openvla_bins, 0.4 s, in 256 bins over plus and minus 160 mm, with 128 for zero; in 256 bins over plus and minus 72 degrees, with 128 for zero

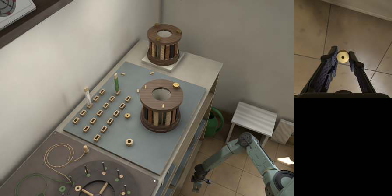R 351 643 1942, 0 69 72, 24 -70 68, 25. Base. Camera 1916, 0 -70 -72

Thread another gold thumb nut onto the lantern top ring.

133 82 72 129 126 126 41 128 128 128
